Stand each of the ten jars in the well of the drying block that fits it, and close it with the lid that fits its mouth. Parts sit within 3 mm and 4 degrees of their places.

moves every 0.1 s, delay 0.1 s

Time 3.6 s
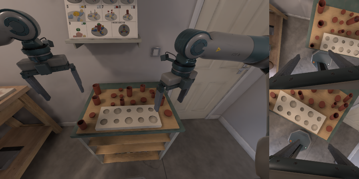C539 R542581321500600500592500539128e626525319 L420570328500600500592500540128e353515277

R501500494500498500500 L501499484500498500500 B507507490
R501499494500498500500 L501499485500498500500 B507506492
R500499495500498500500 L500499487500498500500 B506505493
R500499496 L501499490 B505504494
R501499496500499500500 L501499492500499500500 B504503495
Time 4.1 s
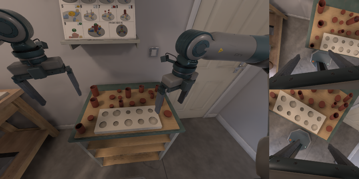C539 R542581319500600500591500542128e626524318 L420571323500600500591500542128e351515274

R501499496500499500500 L501499492500499500500 B503503496
B502502497
L500499495
hold
L501499498
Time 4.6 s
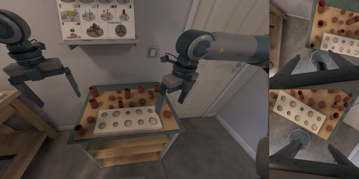C539 R542581319500600500590500543128e626523318 L420570321500600500590500543128e350515273

hold
hold
hold
R502504509500502500500
R505510521500504500460
R508518537500506500460
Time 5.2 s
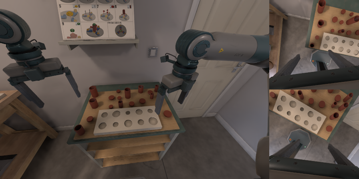C539 R542582321500600500591500542128e626525319 L420570321500600500590500543128e350515274

R510523549500508500460e505522503
R511526556501509500470e504521503
R511527558501510500500e502520504
R512527558501510500500e498520506
R512527559501510500500e495519508
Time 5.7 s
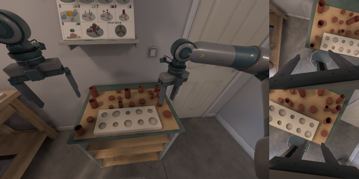C539 R546592343500600499595501530062e627534320 L420571321500600500590500543128e350515273

R511527559501510500500e492518510
R511527559502510500500e488516512
R511527559502510500500e486515513
R511527559502510500500
R511528559502510500500
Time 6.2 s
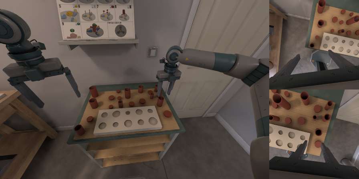C539 R552604369500600499599500515062e623542325 L420571321500600500590500543128e350515273

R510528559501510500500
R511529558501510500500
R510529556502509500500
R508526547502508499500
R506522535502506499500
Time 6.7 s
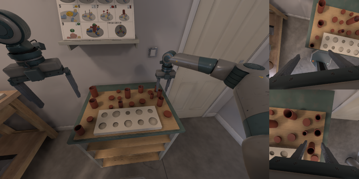C539 R557618394500600499600500500062e613549332 L420571320500600500590500543128e350515273

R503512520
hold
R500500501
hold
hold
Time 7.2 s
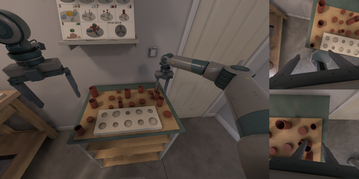C539 R558622401500600500600500496062e610551333 L420571320500600500590500543128e350515273

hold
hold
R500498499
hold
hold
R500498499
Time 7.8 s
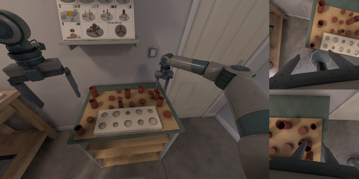C539 R558622401500600500600500496062e610551333 L420571320500600500590500543128e350515273

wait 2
R499495497500504500500
R498492496501508500500
R497490495502513500500
R497492494502517500500
R496495493503520500500e503495498
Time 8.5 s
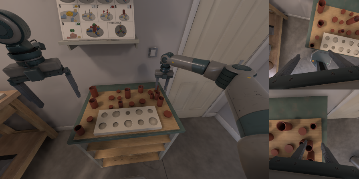C539 R557620400501600501599500486062e611549333 L420571320500600500590500543128e350515273

R496497493503522500494
R495498493503522499500
R495499493502521499500
R495499493502521499500
R495500492502521499500
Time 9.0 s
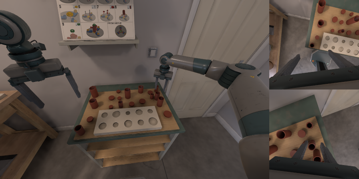C539 R555619398503600505589500455056e612548332 L420571320500600500590500543128e350516273

R495500492503522499500
R495501492503522498500
R495502493502521498500
R495503493502520498500
R496506494501517499500
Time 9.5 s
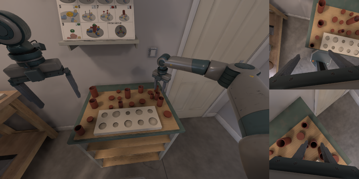C539 R552620395507599507570500428056e610548333 L420571320500600500590500543128e350516273

R497507495501513499500
R499505497500508499500
hold
R500499499500501500500
hold
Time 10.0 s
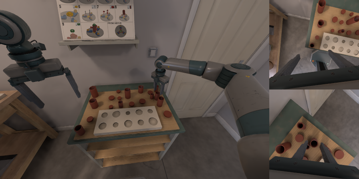C539 R551622394510599507558500418056e609549334 L420571320500600500590500543128e350516273

hold
R501507499
R501515499
R502522499
R501522499
R500517499
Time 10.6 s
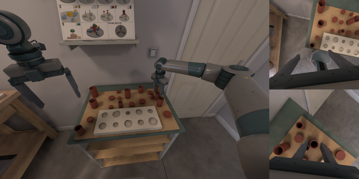C539 R552628394510599506558500418056e609552334 L420571320500600500590500543128e350516273

R500511499
hold
R501502499
hold
hold
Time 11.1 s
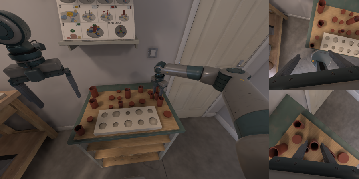C539 R552632394510599507558500418056e609554334 L420571320500600500590500543128e350516273

hold
R500499499501500500481
hold
hold
hold
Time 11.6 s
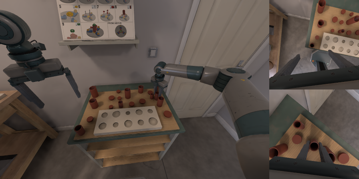C539 R551632394510599507558500418039e609554334 L420571320500600500590500543128e350516273

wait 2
R500487499
R500473498e499484500
R498454495
R495443490
R489440480
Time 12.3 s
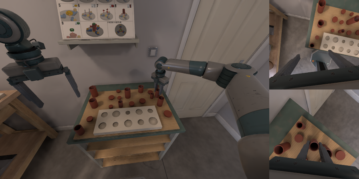C539 R551618392510599508558501418039e610545333 L420570320500600500590500543128e350515273

R482446470
R475464457499500500500
R469483449
R466500444
R465510443
